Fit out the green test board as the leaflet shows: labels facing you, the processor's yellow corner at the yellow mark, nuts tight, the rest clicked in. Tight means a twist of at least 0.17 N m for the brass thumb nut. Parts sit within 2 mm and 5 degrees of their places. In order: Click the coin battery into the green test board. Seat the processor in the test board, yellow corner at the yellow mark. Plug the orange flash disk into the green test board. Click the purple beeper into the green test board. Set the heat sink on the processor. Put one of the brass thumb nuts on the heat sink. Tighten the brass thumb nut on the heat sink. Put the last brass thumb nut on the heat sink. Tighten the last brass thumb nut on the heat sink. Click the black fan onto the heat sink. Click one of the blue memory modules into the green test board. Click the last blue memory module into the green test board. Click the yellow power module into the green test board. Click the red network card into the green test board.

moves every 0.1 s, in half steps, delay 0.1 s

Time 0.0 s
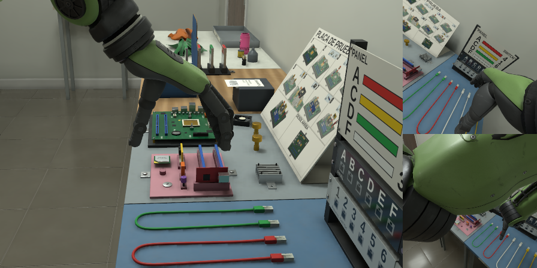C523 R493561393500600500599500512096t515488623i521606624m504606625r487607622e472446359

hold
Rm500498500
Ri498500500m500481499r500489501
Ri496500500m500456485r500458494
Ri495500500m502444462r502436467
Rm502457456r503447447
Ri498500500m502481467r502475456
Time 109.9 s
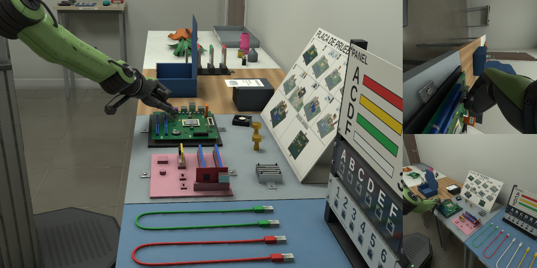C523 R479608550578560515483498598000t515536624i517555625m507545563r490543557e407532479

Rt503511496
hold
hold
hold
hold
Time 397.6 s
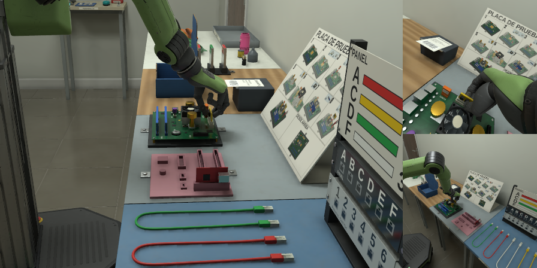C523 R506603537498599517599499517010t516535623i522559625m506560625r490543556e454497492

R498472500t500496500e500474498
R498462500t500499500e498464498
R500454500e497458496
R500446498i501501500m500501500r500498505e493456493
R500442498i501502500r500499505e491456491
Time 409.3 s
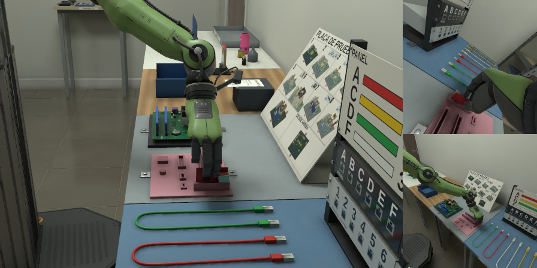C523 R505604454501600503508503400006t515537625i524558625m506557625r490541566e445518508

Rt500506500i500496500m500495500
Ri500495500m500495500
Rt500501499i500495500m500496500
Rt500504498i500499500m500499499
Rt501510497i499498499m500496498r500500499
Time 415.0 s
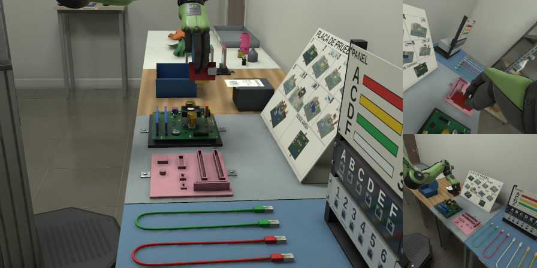C523 R499565516503600494511493401000t514542624i524554625m505553625r490543556e429520510

R500502500
R500512500e500514500
R500528500e500528500
R500542500e500542500
R500552502e498546502
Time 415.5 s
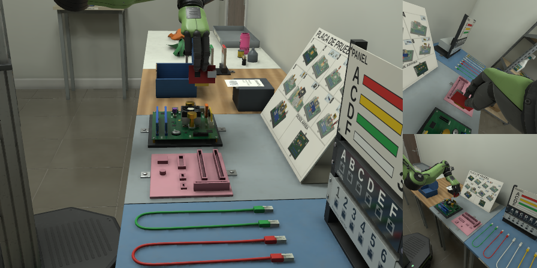C523 R499569516503600494511493401000t514542624i524554625m505553625r490543556e429525510

R500558502e498550502
R500552502e498548502
R500548502e500546500
R500546502e500546500
R500546500e500546500
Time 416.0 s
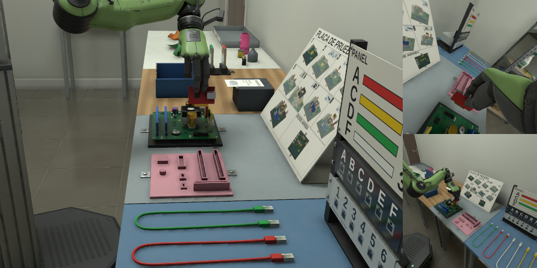C523 R499582516503600494511494401000t514542624i524554625m505553625r490543556e429538510

R500548500e500546500
R500548500e500548500
R500548502e500546500
R500538502e502546500
R500524502e504534497
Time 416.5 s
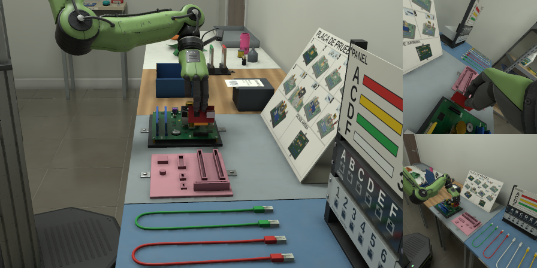C523 R499595516503600494511494401000t514542624i524554625m505553625r490543556e429550510

hold
R500502500
hold
R498502500
hold
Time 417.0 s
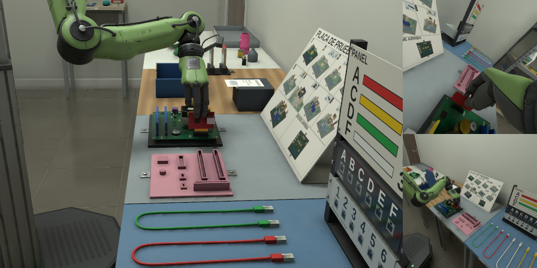C523 R499597516503600494511493401000t514542624i524554625m505553625r490543556e429552510

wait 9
R498498500
hold
R500498500
hold
hold
hold
R498502502500500502500
R499504504
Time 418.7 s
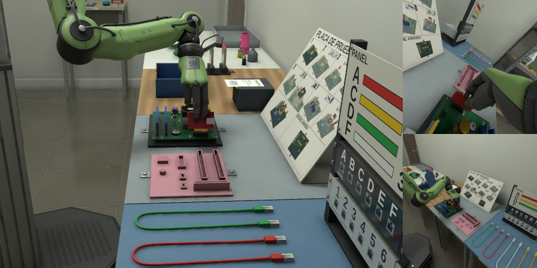C523 R499597516502600494511493401000t514542624i524554625m505553625r490543556e429552510

R499504504500500502500
Ri498493497m500491495
R500500500
hold
hold
hold
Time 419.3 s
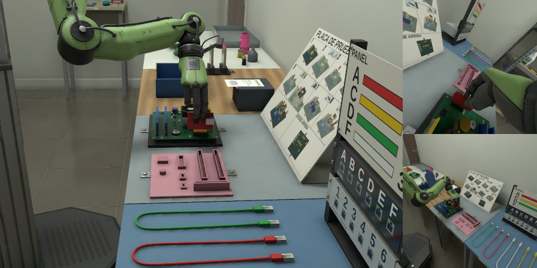C523 R498597517501600494511494401000t514541625i524553625m506553625r490543556e429552511

hold
hold
R500498500
R500494500e500494502
Re500492502
R500496500
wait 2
R500502502502500500500
R500506502
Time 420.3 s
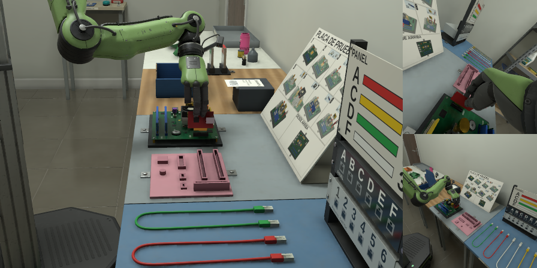C523 R498596517501600494511494401000t514541625i524553625m506553625r490543556e429551511

hold
hold
hold
R500502500
R500508500
R500512500e498510500
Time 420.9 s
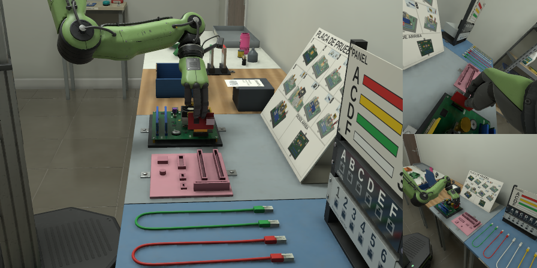C523 R499598517501600495511494401000t514541625i524553625m506553625r490543556e429552511

hold
hold
hold
R500504498t501514495i499495498m499492496
Rt503525489i497489496m499487493r500499501
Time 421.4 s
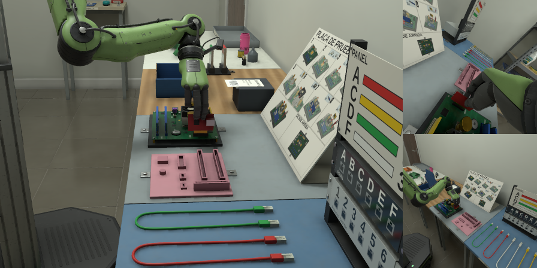C523 R499598517502600494511494401000t514541625i524553624m506553625r490543556e429553511

Rt506539478i496482492m498480488
Rt507543472i495479489m498478485
Rt507543472i496479488
Ri497478488m497478485r500501499
Ri496479489
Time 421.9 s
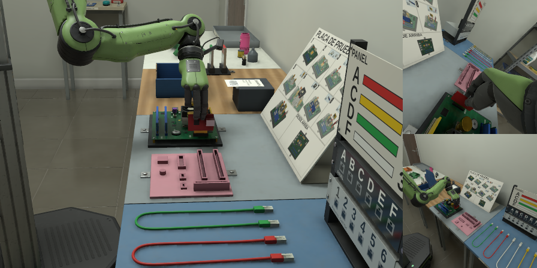C523 R499598517502600494511494401000t515543624i523553625m506552624r490543557e429553511

R500512500e498508500
R500520500e498518500
R500524500e498522500
R499524496t508544471m498479487
hold
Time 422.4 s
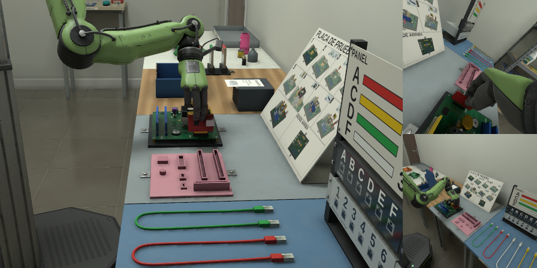C523 R498599518502600494511494401000t514543624i523553625m506552624r490543556e430555511

hold
hold
hold
R499524496
R499528496e494512501
R499530494e494514501
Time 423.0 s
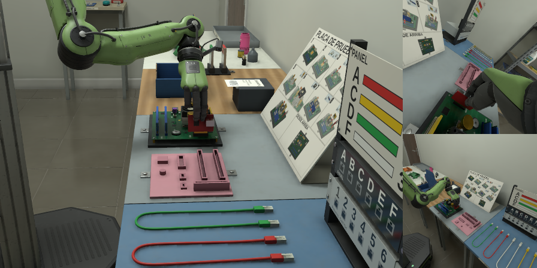C523 R498600518503600494511494401000t514543624i523553625m506552624r490543556e430556511

R501528494
hold
hold
R499522494
R499516494
R499512494e494492501
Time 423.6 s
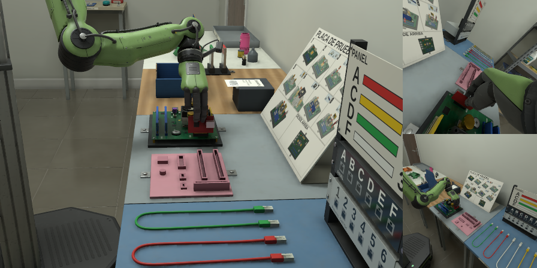C523 R499600518502600494511494401000t514543624i523553625m506552624r490543556e430557511

R499510494
hold
hold
R502502500500500500500
hold
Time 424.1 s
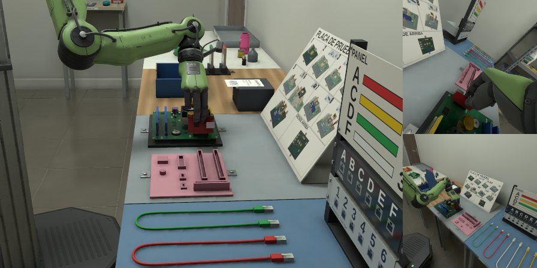C523 R499600517502600494511494401000t514543624i523553625m506553625r490543556e429555511

R502502498
hold
hold
R500500500
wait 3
Rt505535480i497484492m499483490
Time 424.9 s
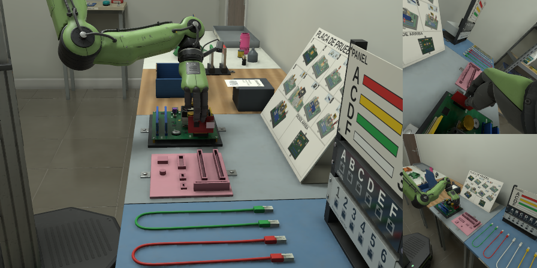C523 R499600517502600494511494401000t514543624i522553625m506553625r490543556e429555511

Rt501513495i499494498m500494497
Rt500499500i500501500m500501500
Rt500498500i500502500m500502500
Rt500497500i500503500m500503500
Rt500497500i500504500m500504500
Rt501492499i500507500m500507500r500498504
Rt501494500i501505500m500505500r500497506
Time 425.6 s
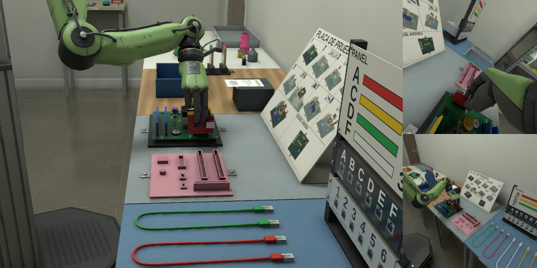C523 R499600517502600494511494401004t514538624i523557625m506557625r490543556e429555511

Ri501502500r500498507
Rr500499506
Rr500500504
Rr500500503
hold
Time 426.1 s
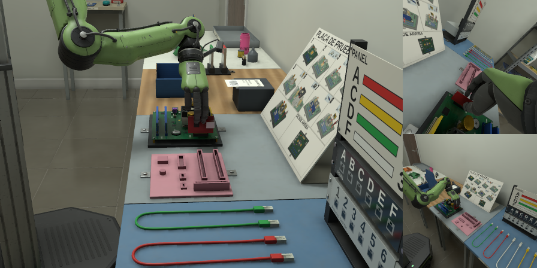C523 R499600517502600494511494401013t515533624i524561625m506561625r490541565e429555511

hold
R500496500
R500486500e500486500
R500470500e500470500
R500456500e500456500
R500446500e502452500
